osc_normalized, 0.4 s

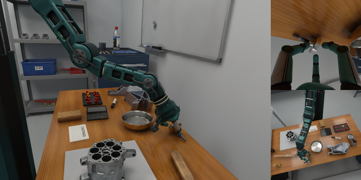R 623 -131 56, 48 42 -77, -25 91 35, 41, tips 0 -29 152, 25 14 152, -25 14 152. Base. Camera 332 -762 427, 18 93 -31, 98 -17 3

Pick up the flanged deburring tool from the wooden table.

[0.002, 0.002, -0.002, 0.000, 0.000, 0.000, 0.56, 0.000, 0.024, -0.004, -0.026, -0.016, -0.001, 0.026, -0.016, -0.001, 0.000, 0.000, 0.000]
